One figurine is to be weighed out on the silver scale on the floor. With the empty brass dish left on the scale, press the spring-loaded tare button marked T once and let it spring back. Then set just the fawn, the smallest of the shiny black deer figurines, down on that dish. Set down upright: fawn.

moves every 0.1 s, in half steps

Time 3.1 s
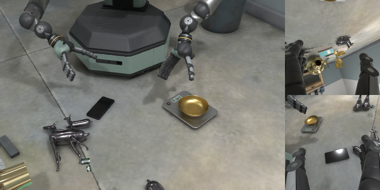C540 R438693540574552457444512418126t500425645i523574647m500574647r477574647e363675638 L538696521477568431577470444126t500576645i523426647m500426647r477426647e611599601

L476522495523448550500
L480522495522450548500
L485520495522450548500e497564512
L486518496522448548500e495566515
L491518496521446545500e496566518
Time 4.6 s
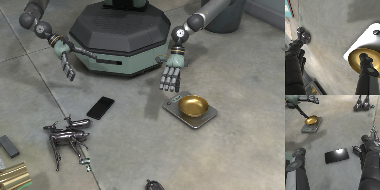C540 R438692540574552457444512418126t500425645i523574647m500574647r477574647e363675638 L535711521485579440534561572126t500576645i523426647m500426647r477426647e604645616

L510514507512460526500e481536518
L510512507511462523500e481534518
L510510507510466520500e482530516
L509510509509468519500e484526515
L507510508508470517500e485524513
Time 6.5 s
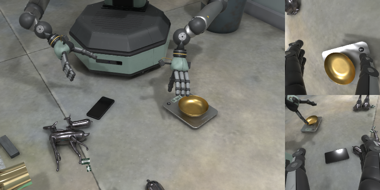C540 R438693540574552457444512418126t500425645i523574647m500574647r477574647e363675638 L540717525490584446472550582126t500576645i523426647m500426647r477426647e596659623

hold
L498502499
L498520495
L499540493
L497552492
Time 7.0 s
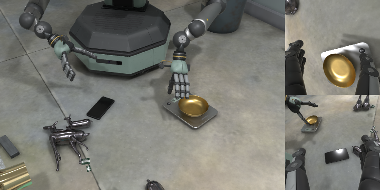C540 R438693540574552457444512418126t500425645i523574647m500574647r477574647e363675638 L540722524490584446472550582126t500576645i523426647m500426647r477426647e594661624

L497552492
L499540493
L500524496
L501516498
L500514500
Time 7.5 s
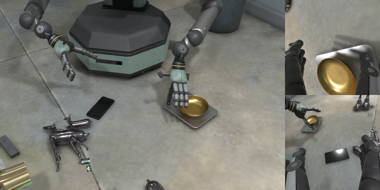C540 R438693540574552457444512418126t500425645i523574647m500574647r477574647e363675638 L540732523490584446472550582126t500576645i523426647m500426647r477426647e591664625

L499514502
L500512500
L500506500
hold
hold
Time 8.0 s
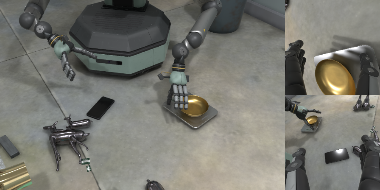C540 R438693540574552457444512418126t500425645i523574647m500574647r477574647e363675638 L540734523490584446472549582126t500576645i523426647m500426647r477426647e590665626

L494480499500500500500t500496500i500504500m500504500r500504500
R497498501 L485458500501502503500t500493500i500507500m500507500r500507500
R488492508 L465434495504504506500t500491500i500509500m500509500r500509500
R474488514 L444426492507506508500t500490500i500510500m500510500r500510500
R465484519 L424438487507506508500t500491500i500510500m500510500r500510500
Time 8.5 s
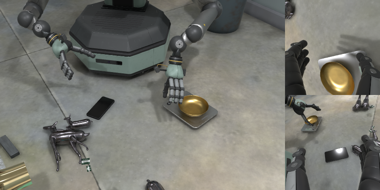C540 R435691541574552457444512418126t500425645i523574647m500574647r477574647e361674639 L532722521485585449473546585112t500566645i523436647m500436647r477436647e589666619

R459482523 L407462487507506508500t500492500i500511500m500511500r500511500
R459482523 L397480485507506508500t500494500i500511500m500511500r500511500
R459482523 L393490483507506510500t500494500i500511500m500511500r500511500
R457482522 L393496483507506510500t500493499i500511500m500511500r500511500
R457480522 L393496483509506509500t500492499i500511500m500511500r500511500e437512427
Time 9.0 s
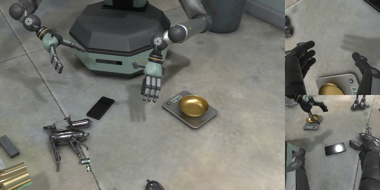C540 R424687547574552457444512418126t500425645i523574647m500574647r477574647e353668646 L504717517475586456474538589086t500556646i523453647m500453647r477453647e572674600

R459482523 L393496483509506509500t500492499i500511500m500511500r500511500e444498426
R459482523 L393496483507506510500t500491500i500505500m500505500r500505500e435502437
R462484520 L393496483507506510500t500490500i500504500m500504500r500504500
R470486517 L391496483507508510500t500490500
R482490509 L391496483507508510500t500499500i500502500m500502500r500502500
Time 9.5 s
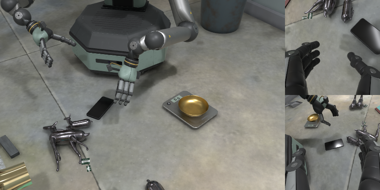C540 R413683552574552457444512418126t500425645i523574647m500574647r477574647e348663653 L474716512466587464477529593064t500544645i523462647m500462647r477462647e554676583

L391498483507506510500t500487499i500509499m500509499r500509499
L393498483507506510500t500498500i500501500m500501500r500501500
L395502484507506510500
L395514484507506510500t500501500
L405528487507506510500t500499500
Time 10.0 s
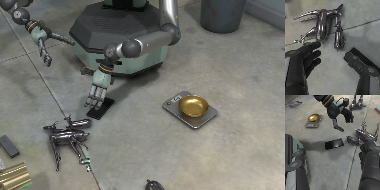C540 R412682553574552457444512418126t500425645i523574647m500574647r477574647e347662653 L445718507457586472480521596057t500539645i523464647m500464647r477464647e533674574

L428532489505504509500
L453528491504504506500
L478518496
hold
hold
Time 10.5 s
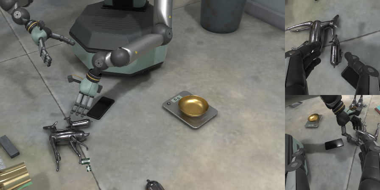C540 R412682552574552457444512418126t500425645i523574647m500574647r477574647e347662653 L433724506452585477483517597057t500538645i523464647m500464647r477464647e525673572

hold
hold
hold
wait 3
L493524501500498500500
L487552505
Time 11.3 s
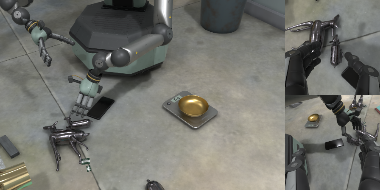C540 R412682553574552457444512418126t500425645i523574647m500574647r477574647e347662653 L433726506453585476482517597057t500538645i523464647m500464647r477464647e525673572

R502498501 L487568505499498502500
L490568502499498502500
L493560501e492500503
L496548500e494498499
L500534500
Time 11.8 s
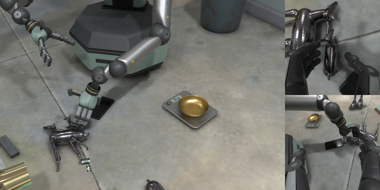C540 R413682553574552457444512418126t500425645i523574647m500574647r477574647e348662653 L430743506452585476481517597057t500538645i523464647m500464647r477464647e523674574

L500524500
L500510500
L500502500500498500500
hold
hold
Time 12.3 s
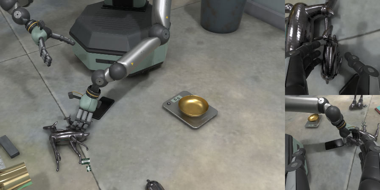C540 R413682553574552457444512418126t500425645i523574647m500574647r477574647e348662653 L430746506452585476480517597056t500538645i523464647m500464647r477464647e522674574

L500500500t500497500i500504500m500504500r500504500
L501498498t500493500i500507500m500507500r500507500
Lt500490500i500510500m500510500r500510500
L502496496t500488500i500511500m500511500r500511500
L502496496t500488500i500512500m500512500r500512500
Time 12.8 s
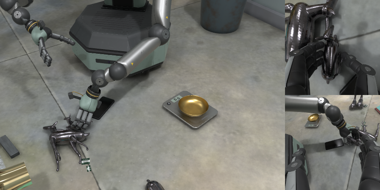C540 R413682553574552457444512418126t500425645i523574647m500574647r477574647e348662653 L430746506453585476480517597038t500528645i523475647m500473647r477475647e522674574

Lt500488500i500511500m500499500r500511500
L501498498t500495500i500506500m500497499r500506500
Lt500495498i500503499m500506498r500504498
L499500497t500481492i500509496m500515496r500511495
Lt500469485i500515493m500521494r500518493
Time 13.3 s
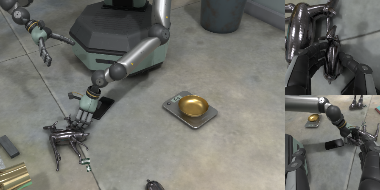C540 R413682553574552457444512418126t500425645i523574647m500574647r477574647e348662653 L430746505453585475480517597029t500523645i523482646m500477646r477480646e522674574

L501498498t500466482i500517493m500520494r500520493
Lt500471486i500513495m500517495r500517494
Lt500475489i500511496m500514496r500513496
L500496500
L500484500
L500468500
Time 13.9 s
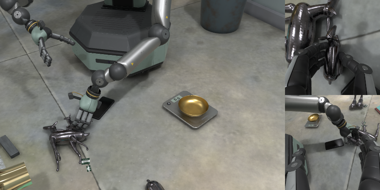C540 R413682553574552457444512418126t500425645i523574647m500574647r477574647e348662653 L430745505453585476480517597028t500523645i523483646m500477646r477480646e522674573

L503446499499498502500t500472487i500512496m500516495r500515495
L510432502500494500500t500469485i500514495m500518495r500517494
L520422505500484500500t500466482i500516494m500520493r500519493
L533420509500474500500e526514519
L560436513500468500500r500518493e541520530
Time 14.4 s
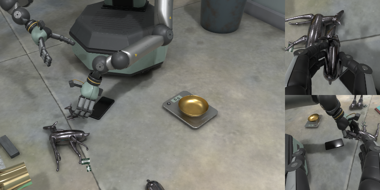C540 R413682553574552457444512418126t500425645i523574647m500574647r477574647e348662653 L435728506456585470469517594028t500523645i523483646m500477646r477481646e527676576

L583456516500468500500e552524540
L597476519500470500500
L602488519500472500500
L606496518500472500500
L604498518500472500500
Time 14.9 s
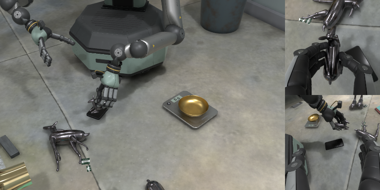C540 R413682553574552457444512418126t500425645i523574647m500574647r477574647e348662653 L461722510466584459444517581027t500522645i523483646m500477646r477481646e543682590

L606498518500470500500e564506552
L603496519500470500500e565500550
L606498518500470500500e561498553
L604498518500470500500e556498555
L604498518500470500500e553494553
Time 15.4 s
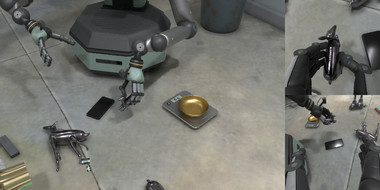C540 R413682553574552457444512418126t500425645i523574647m500574647r477574647e348662653 L490722515479584451424517563027t500522645i523483646m500477646r477481646e560682604

L604498518500470500500e553490553
L604498518500470500500e551486552
L604498518500470500500e547484551
L604496518500470500500e543482549
L602496517500470500500
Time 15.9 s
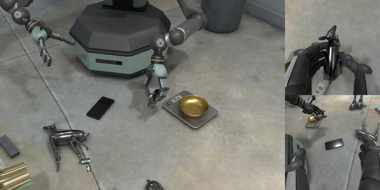C540 R413682553574552457444512418126t500425645i523574647m500574647r477574647e348662653 L519722521493585447409517539027t500522645i523483646m500477646r477481646e573678619

L602498517500470500500
L604500518500470500500
L601502516500470500500e518486550
L599508515500470500500e507492552
L593520514501472498500e512488545
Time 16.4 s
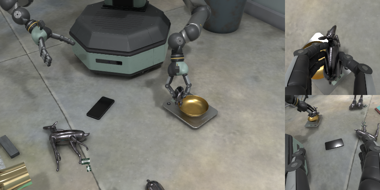C540 R413682553574552457444512418126t500425645i523574647m500574647r477574647e348662653 L547723525507585447402516512027t500522644i523483646m500477646r477481646e579674633

L584528513501474498500e520482533
L562526509498478499500e521482521
L543522507498484499500
L522512506
L506500501500498500500
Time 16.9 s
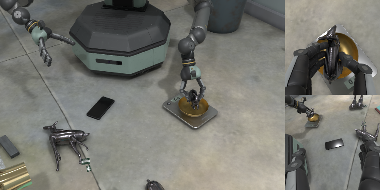C540 R413682553574552457444512418126t500425645i523574647m500574647r477574647e348663653 L562730528517585449402517496027t500522644i523483646m500477646r477481646e583671639

hold
hold
L502512501
L506528501
L505528503
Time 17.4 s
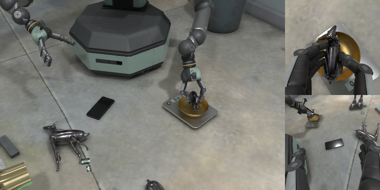C540 R413682553574552457444512418126t500425645i523574647m500574647r477574647e348663653 L563733528517585449402517495027t500522644i523483646m500477646r477481646e583670639

L502516501
L499512502e507494494
L500512500
L502510501
L500508500i500515495m500521493
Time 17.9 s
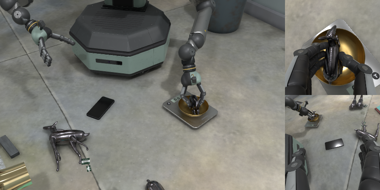C540 R413682553574552457444512418126t500425645i523574647m500574647r477574647e348663653 L563738528517585449402517495027t500522644i523483646m500477646r477481646e585669638

L499504502
hold
hold
L500502500t500474488i500512496m500516495r500513496
L500500500t500491497i500504499m500506499r500505499
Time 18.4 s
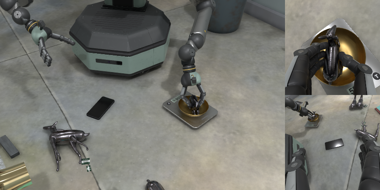C540 R413682553574552457444512418126t500425645i523574647m500574647r477574647e348663653 L563739528517584449402517496027t500522644i523483646m500477646r477481646e585669638

Lt500501500i500499500m500500501r500499500
Lm500499500
Li500499500r500499500
L500496500t500500499i500499500m500499499r500499500
L500494500t500502500i500496500m500497500r500497500
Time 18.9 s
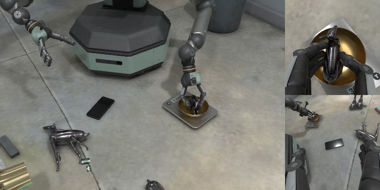C540 R413682553574552457444512418126t500425645i523574647m500574647r477574647e348663653 L563739528517585449402517496032t500525645i523481646m500475647r477479647e585669638

L500492500t500507500i500491500m500493500r500491500
L500488500t500512500i500487500m500491500r500487499
L500482500t500513500i500486500m500489500r500487499
L500476500t500512500i500487500m500489500r500489500
L500470500t500507500m500493500
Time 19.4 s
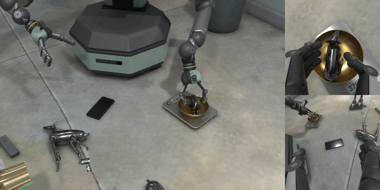C540 R413682553574552457444512418126t500425645i523574647m500574647r477574647e348663653 L563735528517585449402517496056t500537645i523465646m500463647r477464646e584670638

L500456500m500497500
L500440500e461530504
L500430500e420556500
L502430501e395568484
L502442501501498498500
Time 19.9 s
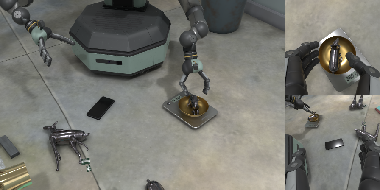C540 R413682553574552457444512418126t500425645i523574647m500574647r477574647e348662653 L563719528516584449401516496063t500541645i523461646m500461647r477461647e569680638

L502458501e442534453
L501478498e476516467
Le492506483
hold
hold
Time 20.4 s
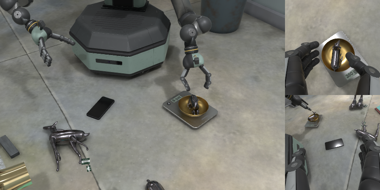C540 R413682553574552457444512418126t500425645i523574647m500574647r477574647e348662653 L563714528517584449402517495063t500541645i523461646m500461647r477461647e562684632

hold
hold
hold
hold
hold
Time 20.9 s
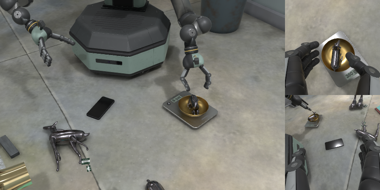C540 R413682553574552457444512418126t500425645i523574647m500574647r477574647e348662653 L563714528517585450402517495063t500541645i523461646m500461647r477461647e562684632

hold
hold
hold
hold
hold
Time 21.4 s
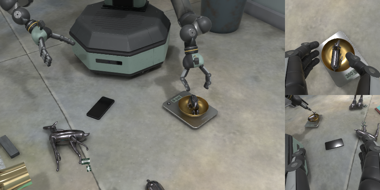C540 R413682553574552457444512418126t500425645i523574647m500574647r477574647e348662653 L563714528517585450402517495063t500541645i523461646m500461647r477461647e562684632

done
